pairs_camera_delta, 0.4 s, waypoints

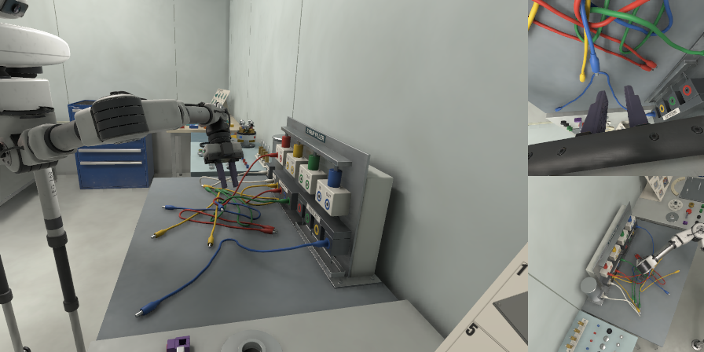R -102 23 893, 23 95 -21, 86 -10 50, 25. Base. Camera 1240, 5 -95 -32

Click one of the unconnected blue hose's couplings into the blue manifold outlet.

position x=-25 y=+19 z=-3 rotation rx=-0.2 ry=+11.9 rz=+4.3 | base forward=+0 left=+0 turn_left=+0.0
